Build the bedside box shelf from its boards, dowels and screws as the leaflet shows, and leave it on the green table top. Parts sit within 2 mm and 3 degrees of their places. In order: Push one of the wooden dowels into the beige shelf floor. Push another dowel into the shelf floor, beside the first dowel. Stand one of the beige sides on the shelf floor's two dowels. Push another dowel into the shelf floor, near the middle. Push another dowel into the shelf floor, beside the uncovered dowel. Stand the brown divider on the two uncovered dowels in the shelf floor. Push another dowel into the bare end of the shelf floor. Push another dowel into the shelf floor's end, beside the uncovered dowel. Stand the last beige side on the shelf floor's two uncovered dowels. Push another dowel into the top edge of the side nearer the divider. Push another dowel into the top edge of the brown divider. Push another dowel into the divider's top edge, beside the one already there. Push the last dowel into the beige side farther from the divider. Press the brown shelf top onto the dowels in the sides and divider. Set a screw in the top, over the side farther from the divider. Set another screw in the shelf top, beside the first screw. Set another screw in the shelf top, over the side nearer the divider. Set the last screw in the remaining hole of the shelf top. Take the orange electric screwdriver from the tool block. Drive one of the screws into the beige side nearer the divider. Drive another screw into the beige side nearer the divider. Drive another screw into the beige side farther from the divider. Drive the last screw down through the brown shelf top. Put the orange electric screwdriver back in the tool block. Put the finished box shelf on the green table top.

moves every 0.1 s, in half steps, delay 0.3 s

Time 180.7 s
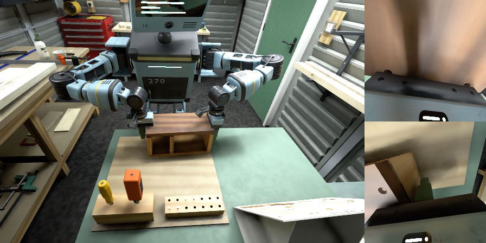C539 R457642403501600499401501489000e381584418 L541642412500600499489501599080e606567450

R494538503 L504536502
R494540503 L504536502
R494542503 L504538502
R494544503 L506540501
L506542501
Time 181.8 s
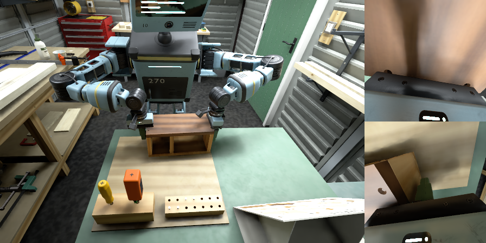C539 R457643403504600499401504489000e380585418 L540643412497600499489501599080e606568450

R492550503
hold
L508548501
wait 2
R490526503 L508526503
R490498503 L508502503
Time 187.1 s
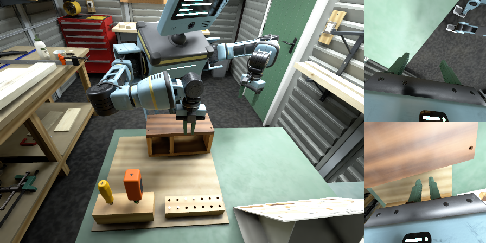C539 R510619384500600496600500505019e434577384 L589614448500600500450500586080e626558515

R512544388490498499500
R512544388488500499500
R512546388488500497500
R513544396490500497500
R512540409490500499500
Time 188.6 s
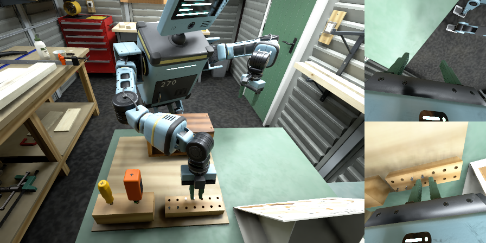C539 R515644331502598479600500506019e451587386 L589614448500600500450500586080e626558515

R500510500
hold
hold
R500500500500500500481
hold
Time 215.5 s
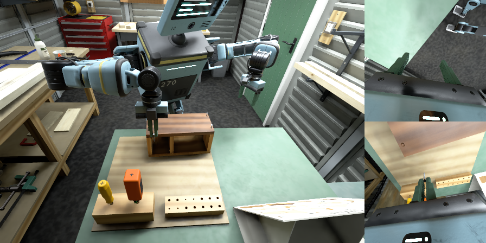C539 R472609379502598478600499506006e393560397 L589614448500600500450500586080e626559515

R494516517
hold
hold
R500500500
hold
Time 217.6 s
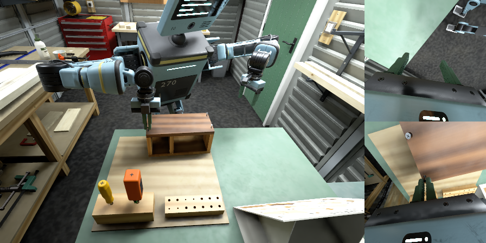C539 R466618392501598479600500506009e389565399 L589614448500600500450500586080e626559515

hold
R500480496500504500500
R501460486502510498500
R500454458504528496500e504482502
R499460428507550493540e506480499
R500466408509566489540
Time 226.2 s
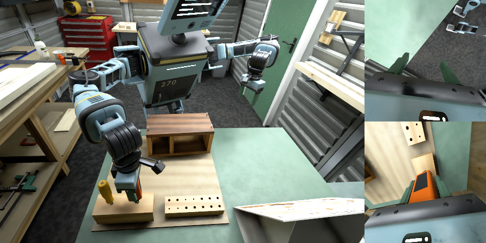C539 R465623324500600499502499400047e419567386 L589614448500600500450500586080e626559515

hold
hold
hold
hold
hold
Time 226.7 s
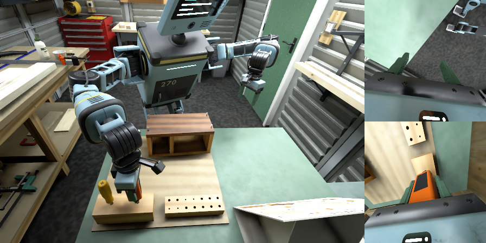C539 R465623324500600500502500400047e419567386 L589614448500600500450500586080e626559515

hold
hold
hold
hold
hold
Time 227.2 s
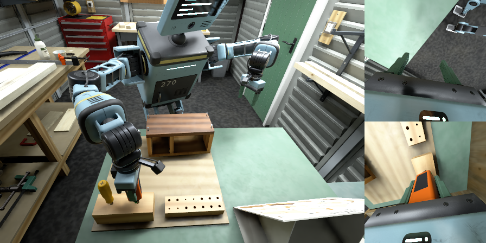C539 R465623324500600500502500400047e419567386 L589614448500600500450500586080e626559515

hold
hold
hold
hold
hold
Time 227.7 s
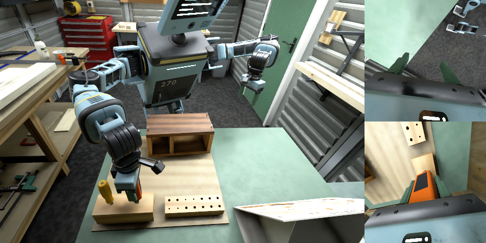C539 R465623324500600500502500400047e419567386 L589614448500600500450500586080e626559515

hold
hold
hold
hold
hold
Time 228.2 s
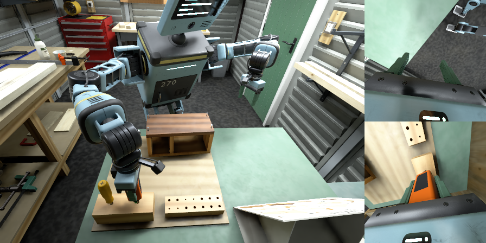C539 R465623324501600500502500400046e419567386 L589614448500600500450500586080e626559515

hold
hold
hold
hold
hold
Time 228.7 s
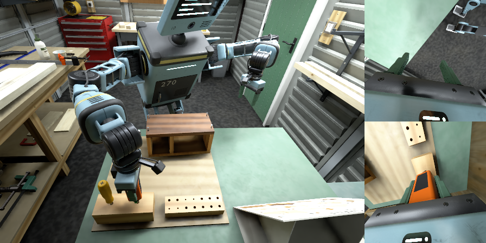C539 R465623324500600500502500400046e419567386 L589614448500600500450500586080e626559515

R498502500
R498500500500500502511
hold
hold
hold
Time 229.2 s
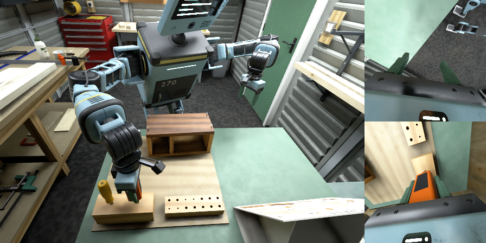C539 R465623324500600500502500400046e419567386 L589614448500600500450500586080e626559515

hold
R500500500500490500500
R498500500500478500500
R496500500500472500500
R496500500500474500500
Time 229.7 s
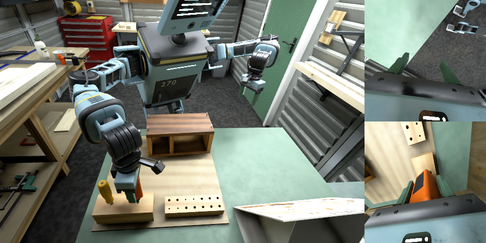C539 R465623324500600500503500400057e419567386 L589614448500600500450500586080e626559515

R498500500500484500500
hold
hold
R500500500500500500460
R500500500500500500460
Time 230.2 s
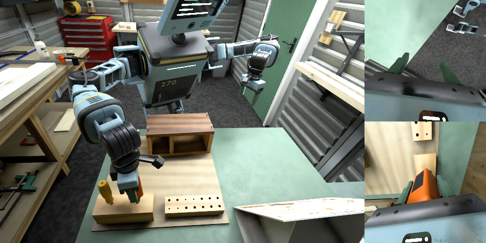C539 R464623324500600500523500403057e418568386 L589614448500600500450500586080e626559515

R500500500500500500460
R500500502500500500490
R500500500500500500490
R500500500502500500490
hold
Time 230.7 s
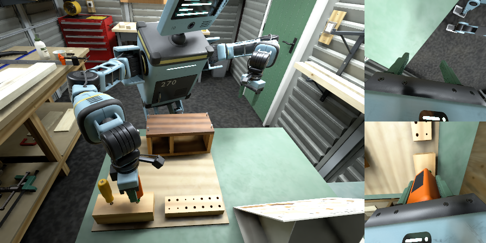C539 R464623324500600499523500403053e418568386 L589614448500600500450500586080e626559515

hold
hold
hold
hold
hold
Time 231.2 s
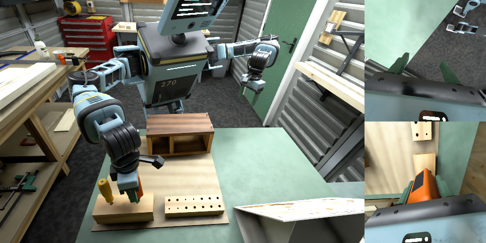C539 R464623324500600500523500403053e418568386 L589614448500600500450500586080e626559515

R500500502500500500510
R500500502500500500507
hold
hold
hold
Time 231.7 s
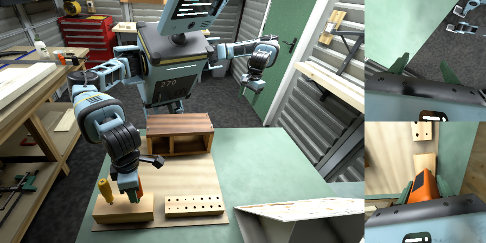C539 R464623324500600499523500403062e418568386 L589614448500600500450500586080e626559515

hold
R500500500500474500500
R502498498500448500500
R502498498500440500500
R500500498500444500460
R498500498500464500460
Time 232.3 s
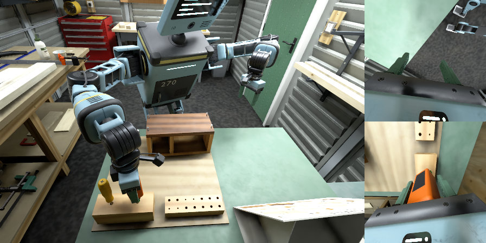C539 R464623324500600500535500406060e418568386 L589614448500600500450500586080e626559515

R500500500500488500460
R500500500500500500460
R500500500500500500490
R500500500500500500490
R500500500500500500490
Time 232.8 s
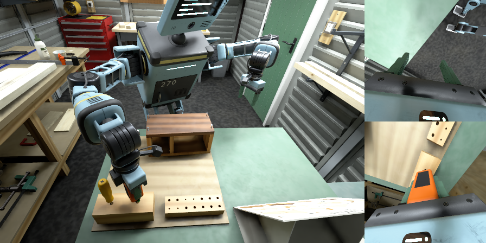C539 R465622324500600500564500423042e419568386 L589614448500600500450500586080e626559515

hold
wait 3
R500478500
R500452500
R500418502
R501400506500502500500
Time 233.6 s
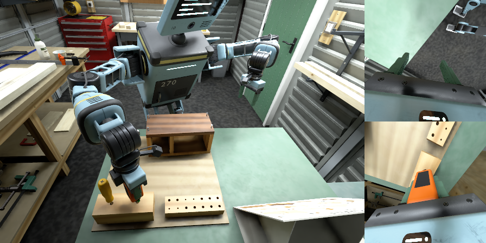C539 R465622324500600500564500423042e419568386 L589614448500600500450500586080e626559515

R500396526500508500500
R501410552500514500500e469456517
R502434582500520500500e444464523
R502456604502526500500e432478526
R501466614502530500500e432484528
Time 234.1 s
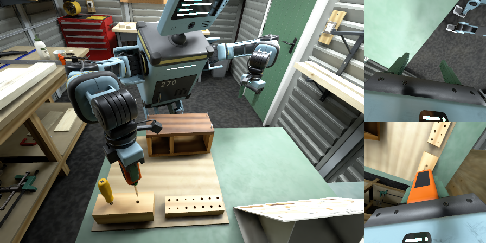C539 R465599328500600499561500421042e419560387 L589614447500600500450500586080e626559515

R501466614502530500500
R501466614502530500500
R501466614502530500500
R503464614502530500500
R502466612502530500500e474480522
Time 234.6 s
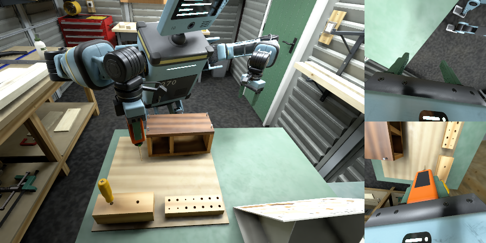C539 R465588356500600499539499408042e403553394 L589614448500600500450500586080e626559515

R502470606502528500500e480476522
R501476594502524500500
R502490564502516500500
R501504538502510500500
R501506516
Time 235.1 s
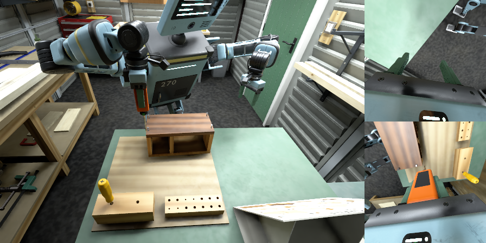C539 R465579386500600499513499401042e394549401 L589614448500600500450500586080e626559515

R501502506502502500500
hold
hold
R500510498
R498520498
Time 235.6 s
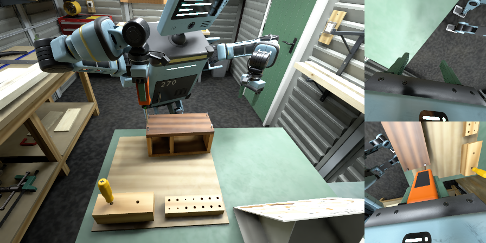C539 R465580393500600500506500400042e393548402 L589614448500600500450500586080e626559515

R498518500
R500510500
R500508500
R500510500
R500514500
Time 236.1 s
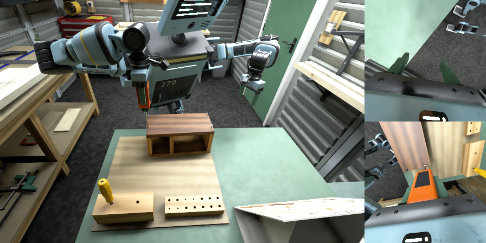C539 R465583393500600500506500400042e392550402 L589614448500600500450500586080e626559515

R500516500
R500518500
R500520498
R500522498
R500524498
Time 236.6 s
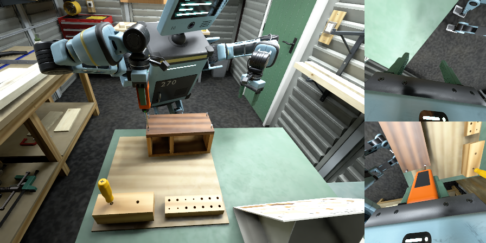C539 R465584393500600499506499400042e391550402 L589614448500600500450500586080e626559515

hold
R500524498
hold
hold
hold
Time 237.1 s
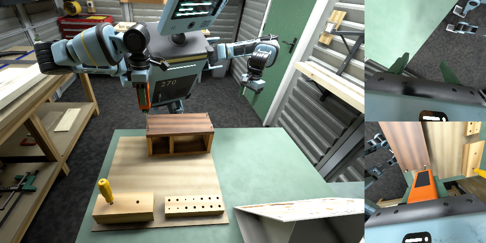C539 R465584393500600499507499400042e392550401 L589614448500600500450500586080e626559515

hold
hold
R500522500
R500524500
hold
